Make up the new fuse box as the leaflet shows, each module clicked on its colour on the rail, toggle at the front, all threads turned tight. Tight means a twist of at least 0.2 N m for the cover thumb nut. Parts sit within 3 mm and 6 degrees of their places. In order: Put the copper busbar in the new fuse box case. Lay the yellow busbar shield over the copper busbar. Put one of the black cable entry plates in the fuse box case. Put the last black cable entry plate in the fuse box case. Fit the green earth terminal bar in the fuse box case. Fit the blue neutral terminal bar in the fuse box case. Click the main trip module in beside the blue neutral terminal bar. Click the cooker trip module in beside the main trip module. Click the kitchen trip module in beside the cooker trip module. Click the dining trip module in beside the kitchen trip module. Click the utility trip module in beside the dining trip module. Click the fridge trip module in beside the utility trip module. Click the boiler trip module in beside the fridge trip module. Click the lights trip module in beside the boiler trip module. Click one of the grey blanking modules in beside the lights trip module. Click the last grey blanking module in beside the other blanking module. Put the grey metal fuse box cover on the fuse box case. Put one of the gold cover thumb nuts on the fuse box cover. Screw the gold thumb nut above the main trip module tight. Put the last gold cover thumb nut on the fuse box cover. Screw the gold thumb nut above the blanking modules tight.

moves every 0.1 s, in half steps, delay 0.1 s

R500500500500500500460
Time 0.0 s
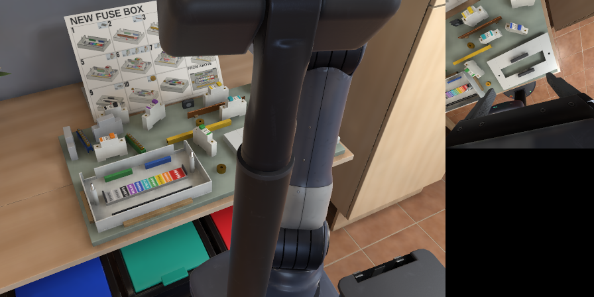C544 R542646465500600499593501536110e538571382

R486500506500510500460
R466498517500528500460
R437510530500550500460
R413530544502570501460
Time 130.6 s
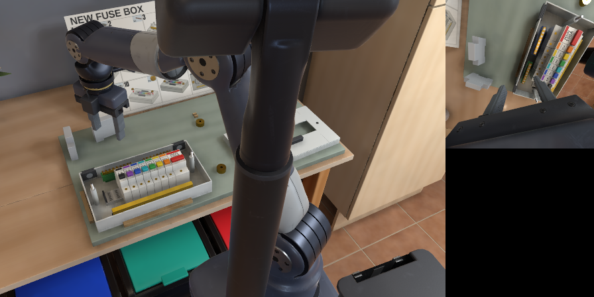C544 R438665432500600499588499453059e503579386

R464516604502404501500
R465520600502406501500
R469528595502412501500
R475534580500426500500
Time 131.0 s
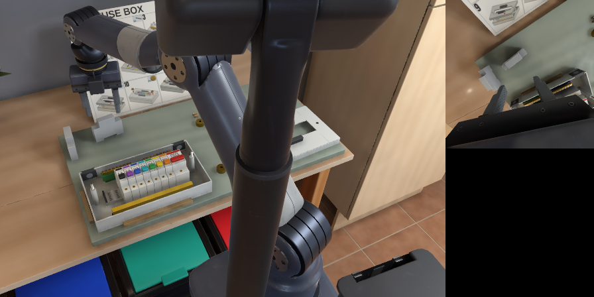C544 R429670458500600499595500530059e492591401

R484540548500456500500
R496540515501484502500
R502522499
hold
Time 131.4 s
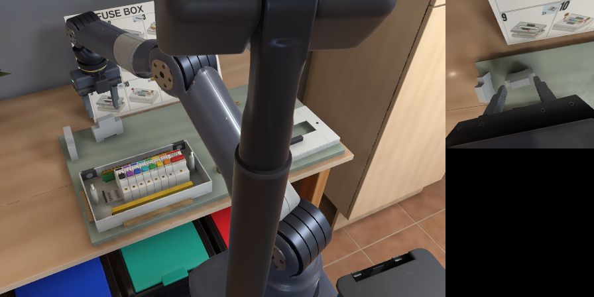C544 R426678467500600499583501556059e486601410

R502500499
hold
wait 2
R503496497
hold
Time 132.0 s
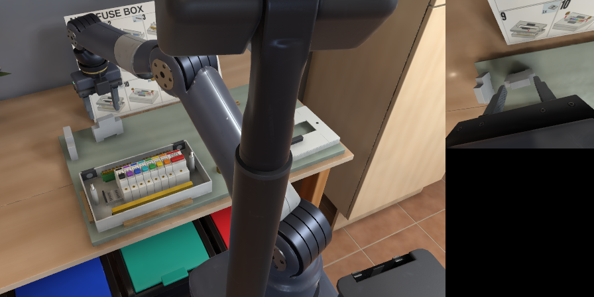C544 R426679467500600499583501555059e486601410

hold
hold
R502518499
R501536498
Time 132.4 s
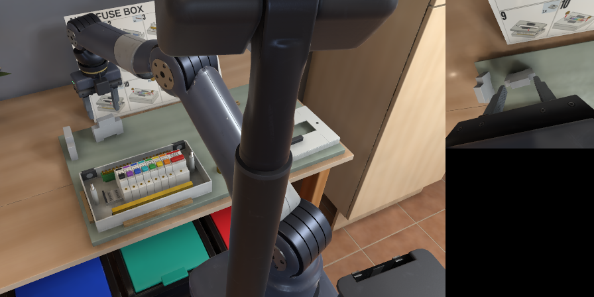C544 R426679466500600499583501555059e486601409

R501536498
R502524499
hold
hold
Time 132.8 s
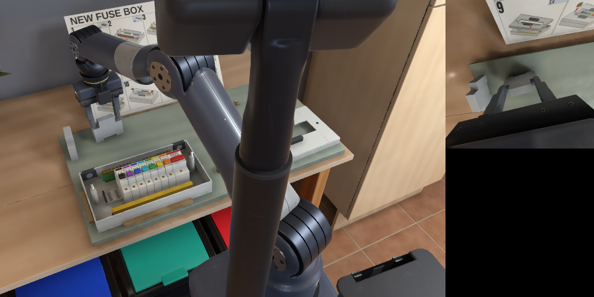C544 R426686466500600499583500555059e485603410

R502498499
R502498499500500500460
R502498499500500500460
R502498499500500500460
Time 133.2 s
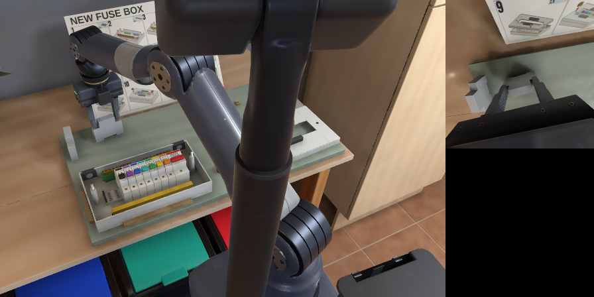C544 R426686466500600499583500555049e485603410

R502498499500500500460
R502498499500500500490
R502498499500500500490
R502498499500500500490
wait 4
R502482499
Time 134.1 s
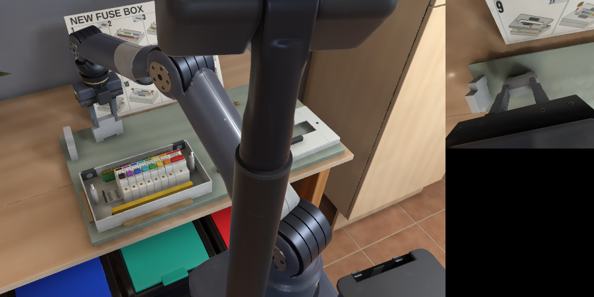C544 R426686466500600499583500555044e485603410

R504462493500496500500
R512444466500476500500
R521438435500454500500
R528436410500436500500
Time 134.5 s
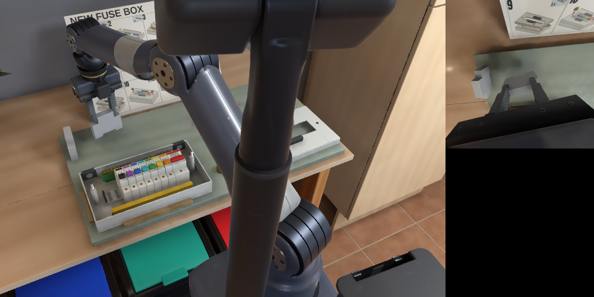C544 R427678461500600499576500565044e487599408

R531442401500428500500
R533448393498422499500
R534454389498418499500
R534460389498418499500
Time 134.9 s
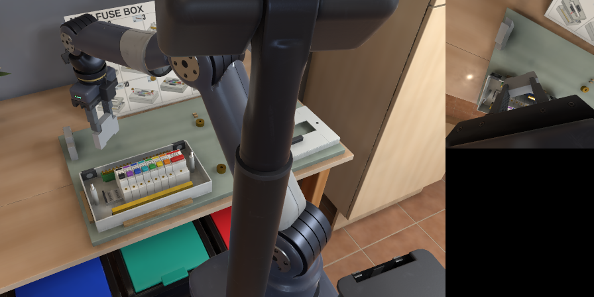C544 R433666440500600499530501595044e497584393

R534468387499416498500
R532484388499416498500
R530504394500422500500
R521546435498452499500
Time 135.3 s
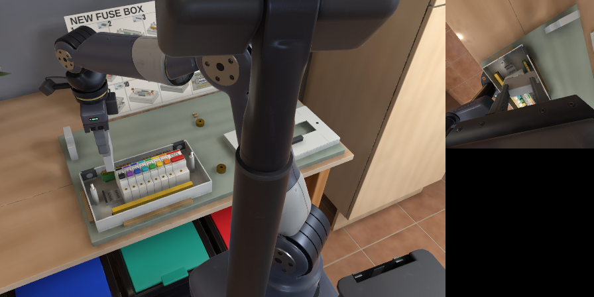C544 R440661415501600500468501595044e508575378

R508582479498484499500
R502582501
R501554502
R502524499
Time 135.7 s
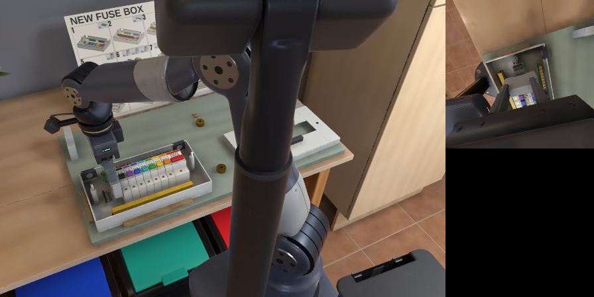C544 R442676410501600499456501590044e507575376

R502506499
hold
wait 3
R501498502
hold
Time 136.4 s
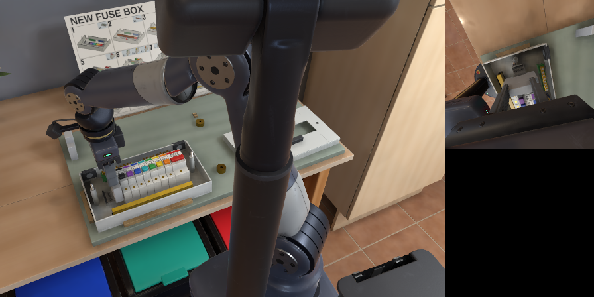C544 R442678410501600499456501590044e506575377

hold
hold
R506508502
R509516505
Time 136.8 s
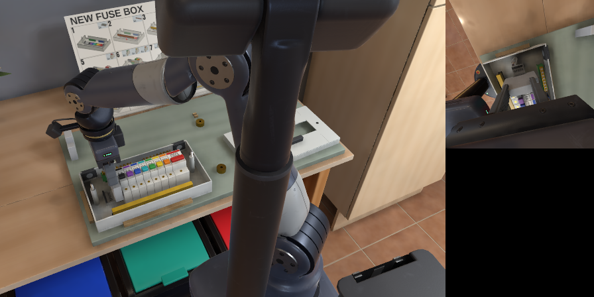C544 R441678410501600499456501590044e506576377

R507514504498498501500
R506508502
R504508501
R504510501
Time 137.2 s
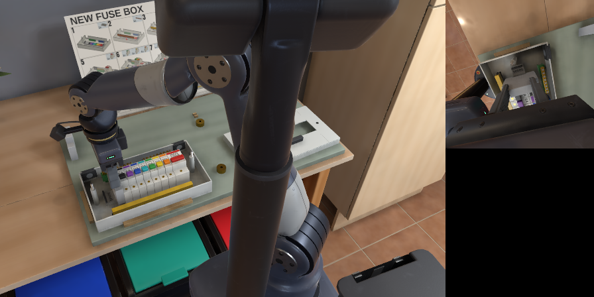C544 R442681411500600498455502589044e505576378

R504510501
R504512501
R504514501
R504516501
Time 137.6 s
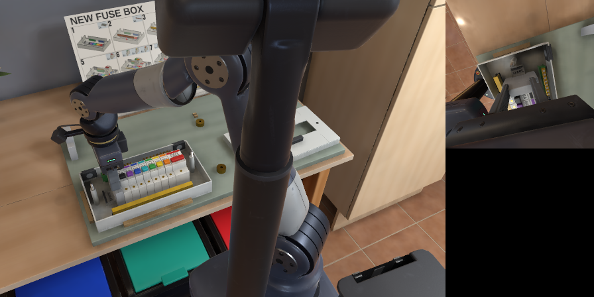C544 R442683411500600498455502589044e504576379

R504520501
R504526501
R504524501
hold
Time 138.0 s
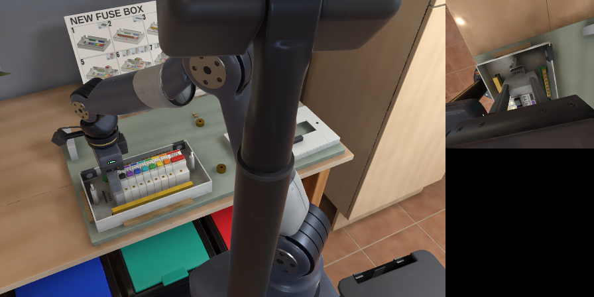C544 R442684411500600498455502589044e503577379

hold
R504510501501500498500
R502502499
R502500499
R502500499500500500510
R502500501500500500509
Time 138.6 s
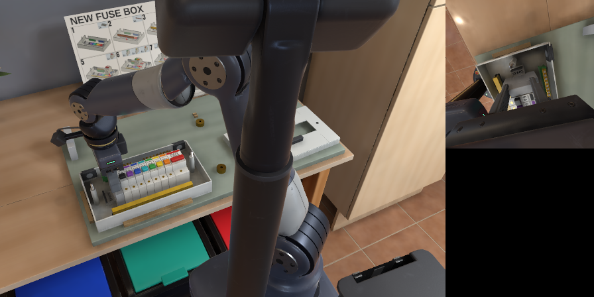C544 R442684411501600499455501589044e503577379

hold
hold
hold
hold
R502496499
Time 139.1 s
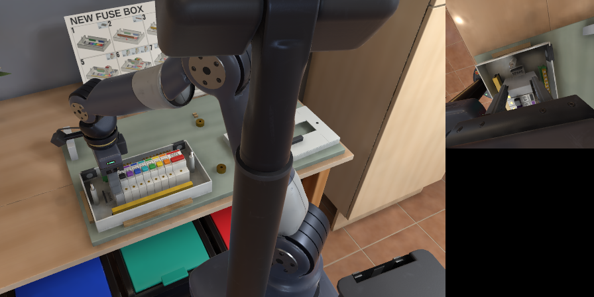C544 R442684411501600499455501589053e503577379

R502482499
R502462501
R498434506
R487418515
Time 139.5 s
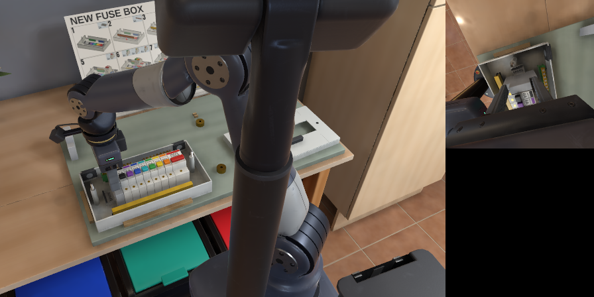C544 R442681411501600499455502589053e505576378

R460438545500502500500
R433474572500504500506
R419498587500504500500
R416508588500504500500
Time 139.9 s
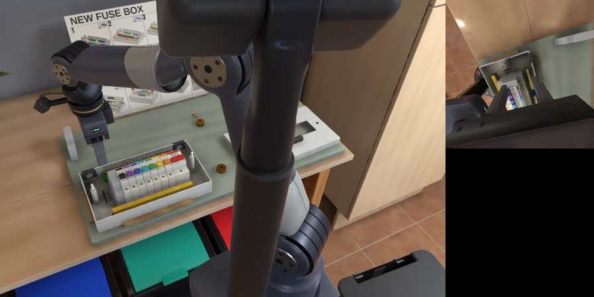C544 R433668420501600499457502590053e502578381

R421514588502504501500
R421518588502504501500
R424524582501504502500
R431530574501504502500
